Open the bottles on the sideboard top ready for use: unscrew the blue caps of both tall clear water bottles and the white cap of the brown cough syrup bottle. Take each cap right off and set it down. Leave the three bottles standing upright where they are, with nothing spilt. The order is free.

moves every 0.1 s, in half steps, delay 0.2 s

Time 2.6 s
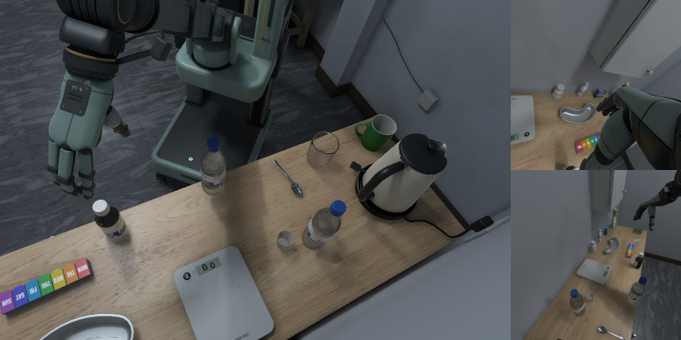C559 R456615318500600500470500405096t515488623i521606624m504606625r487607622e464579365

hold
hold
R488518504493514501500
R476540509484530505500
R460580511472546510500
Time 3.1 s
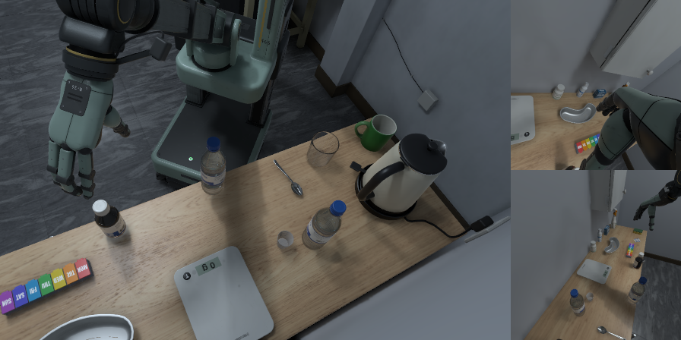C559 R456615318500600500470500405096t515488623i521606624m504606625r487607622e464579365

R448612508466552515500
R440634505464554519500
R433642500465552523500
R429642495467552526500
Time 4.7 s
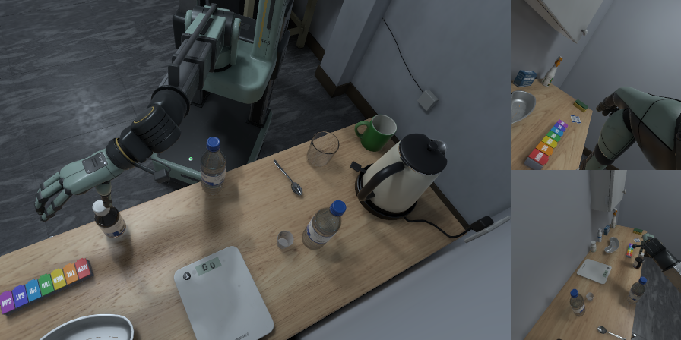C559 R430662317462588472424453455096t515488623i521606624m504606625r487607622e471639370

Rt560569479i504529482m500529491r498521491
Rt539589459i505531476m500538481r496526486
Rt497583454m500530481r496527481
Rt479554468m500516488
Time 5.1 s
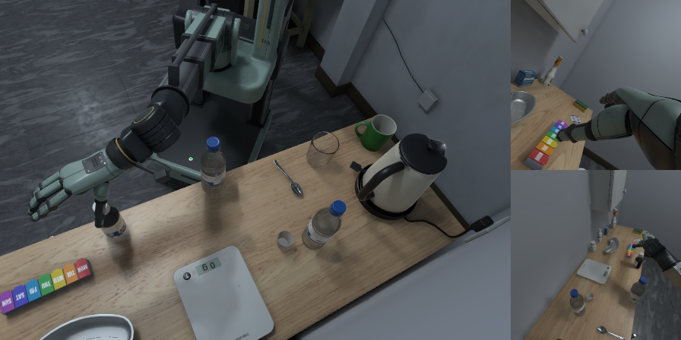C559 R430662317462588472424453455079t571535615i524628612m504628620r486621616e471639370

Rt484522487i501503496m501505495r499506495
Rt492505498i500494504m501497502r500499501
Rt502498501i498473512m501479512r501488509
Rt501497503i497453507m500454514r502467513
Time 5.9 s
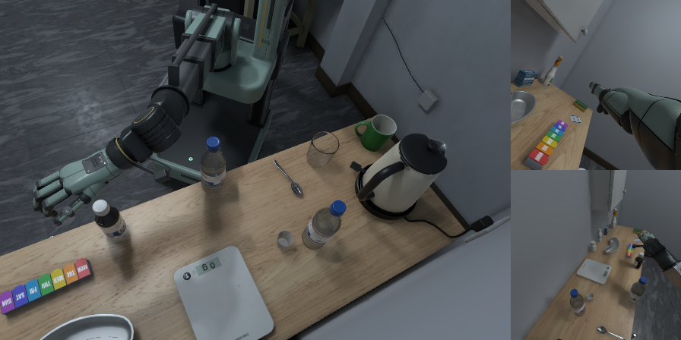C559 R430662317462588472424453455000t562598578i523587609m505597617r486598614e471639370

Ri500499499r500496498
R500502500m500499500
R501520502
R505542503
R508570504
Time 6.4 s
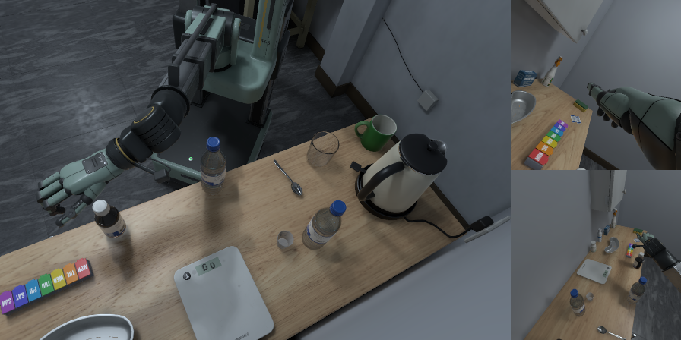C559 R430663317462588472424453455000t564596580i523581605m505585611r487579606e471639370

R509590505500498500500
R508596504
R507590505
R505576503
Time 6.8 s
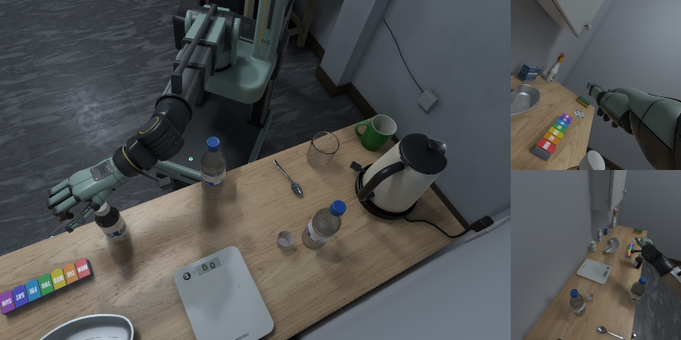C559 R432673317462588472424453455000t564596580i523581605m505584611r487578606e472648371

R501562502
R500544500
R500528500
R500524500
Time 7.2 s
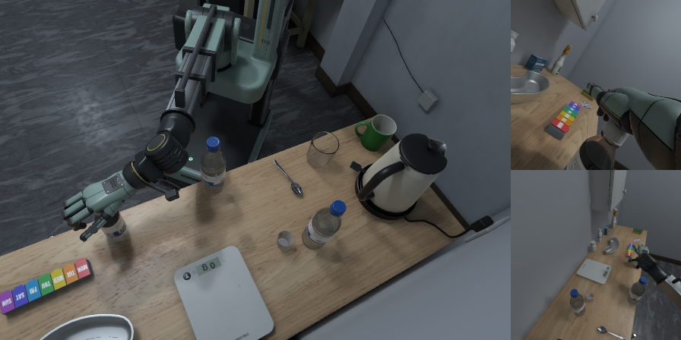C559 R433687318462588472424453455000t564596580i523581605m505584611r487578606e473660372

R499526498
R496526498500498500500
R496524498498498501500
R497526497498494501500
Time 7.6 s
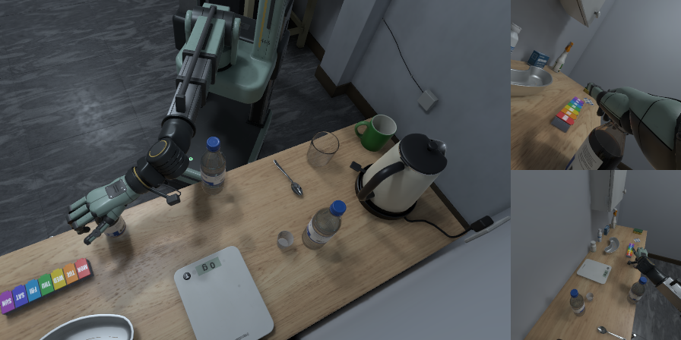C559 R433691318462588472424453455000t564596580i523581605m505584611r487578606e473664372

R496526495498490501500
R496526495
hold
hold
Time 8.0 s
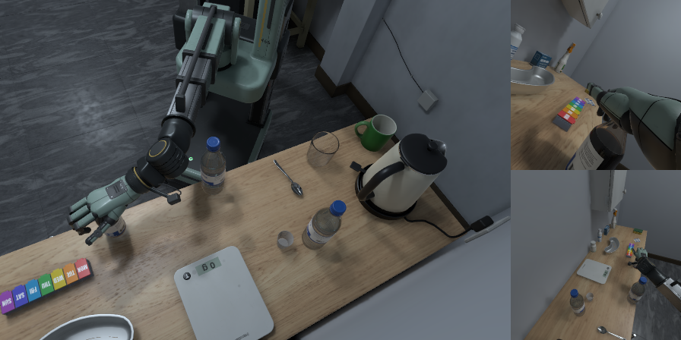C559 R433692318462588471426452453000t564596580i523581605m505584611r487578606e473665373

R493530495
R493534495497498503500
R495534494497492503500
R498534494496484501500
R499534493496470501500
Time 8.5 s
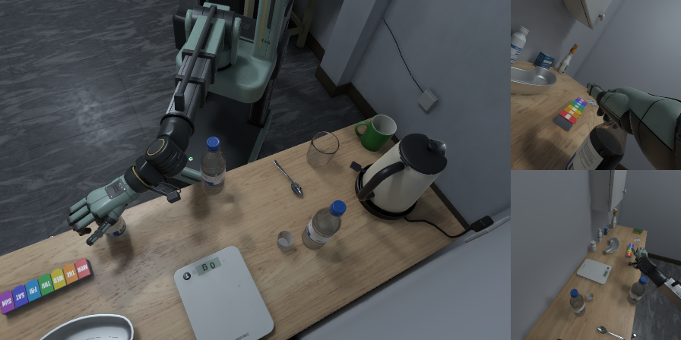C559 R433692318463588471427453450000t564596580i523581605m505584611r487578606e472665373

R502534493496458501500
R504534492496450501500
R505534493496446501500
R505534493494446499500
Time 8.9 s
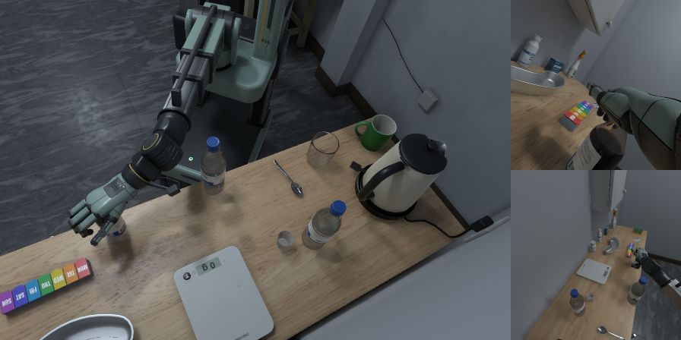C559 R434692317467588466435453440000t564596580i523581605m505584611r487578606e469665377

R505534493494444499500
R506534495494446499500
R506534495494444499500
R507532499494436499500
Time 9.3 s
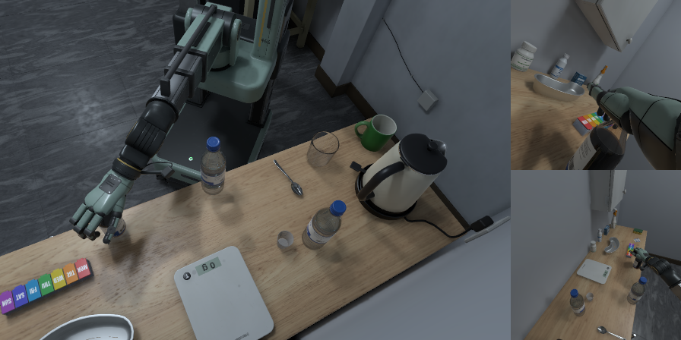C559 R436692317478589459453454425000t564596580i523581605m505584611r487578606e460665385

R510528500496426498500
R512526503496416498500
R514524504495410497500
R513522507493406495500
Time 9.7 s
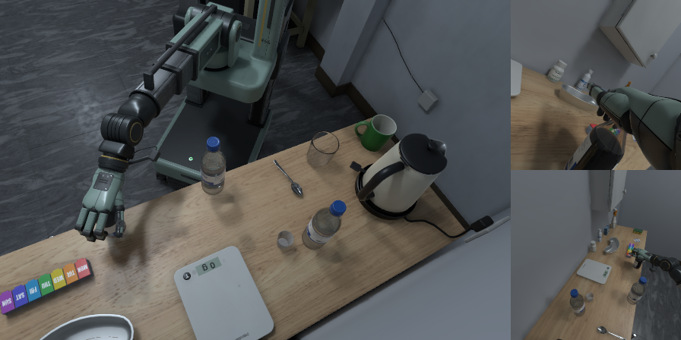C559 R438692318496589454486454412000t564596580i523581605m505584611r487578606e448665388

R513522507493404495500
R510522510495404494500
R509522511496406495500
R503514510499430496500
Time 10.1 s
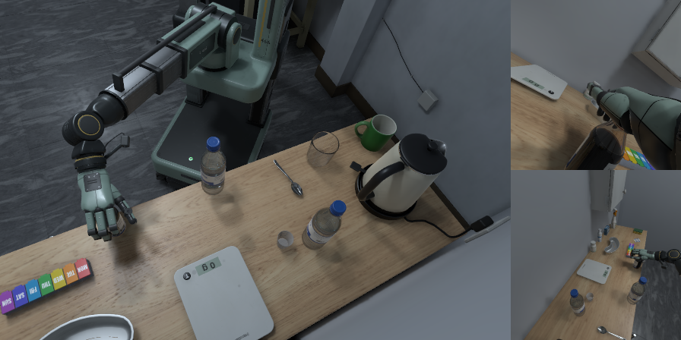C559 R441692320520589458532454417000t564596580i523581605m505584611r487578606e430664384

R501504507500460497500
R503494503500488497500
R502486499500506497500
R501484494500536497500
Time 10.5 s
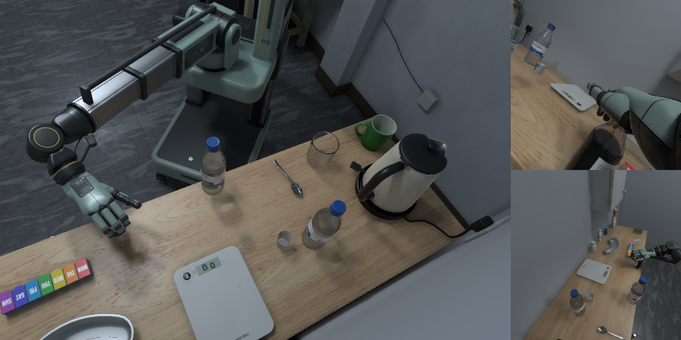C559 R442692322536588470563453438000t564596580i523581605m505584611r487578606e416664373

R497488490499566498500
R494494487500588500500
R492498486500598500500
R489498486498602501500
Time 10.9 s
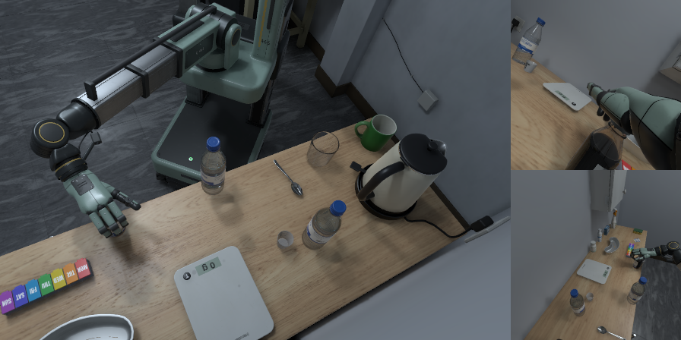C559 R442690321531588465552453428000t564596580i523581605m505584611r487578606e421662378

R487498487498602501500
R487496490497600503500
R485496491498596504500
R485494494498594504500
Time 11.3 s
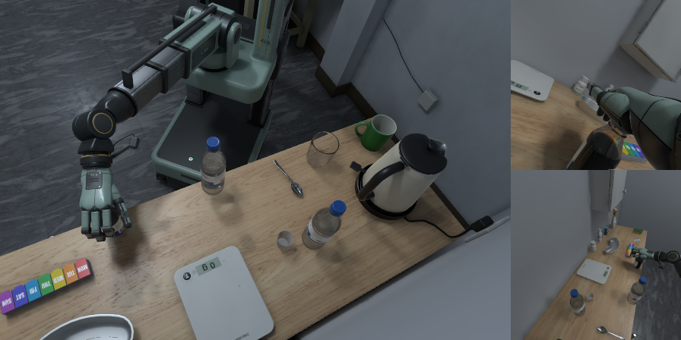C559 R440690318508589455504455411000t564596580i523581605m505584611r487578606e440662388

R485494494498594504500
R482496497498596504500
R480500498497600505500
R482508499497584505500
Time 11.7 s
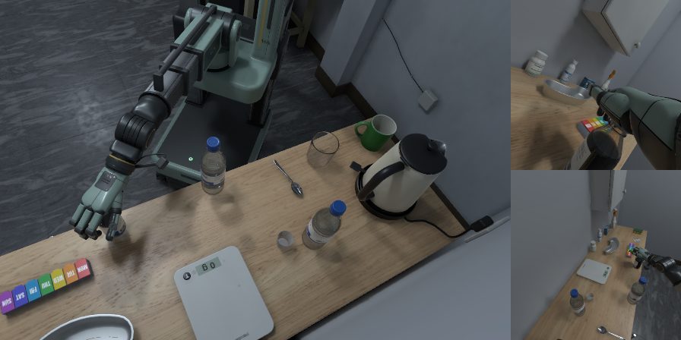C559 R436690317483589459456455422000t564596580i523581605m505584611r487578606e459662385

R489520499498554507500
R492524499499522506500
R496524498500502503500
R500524497498478501500
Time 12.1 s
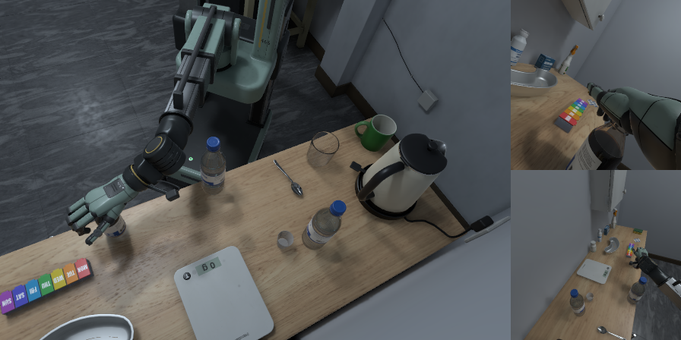C559 R433692317464588470426453452000t564596580i523581605m505584611r487578606e472664373

R506524495500446500500
R512524496498420501500
R515524496497410500500
R513522497494410499500
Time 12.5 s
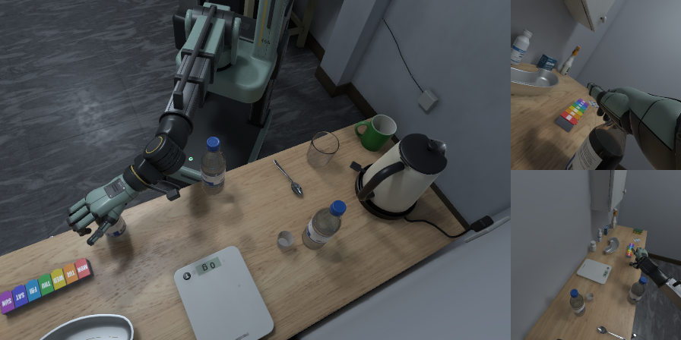C559 R433692317464588469428453448000t564596580i523581605m505584611r487578606e470664376

R512522498493414501500
R510522500493418501500
R512524503494414499500
R514524504493406498500
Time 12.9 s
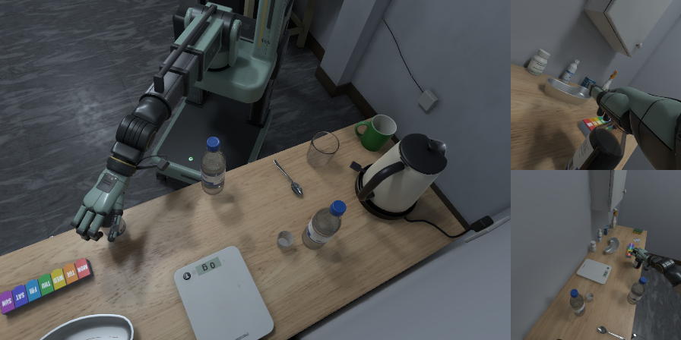C559 R437692317487589456468455417000t564596580i523581605m505584611r487578606e455664387

R513522507493400498500
R513522510492396496500
R513522513493396495500
R511522514495396494500
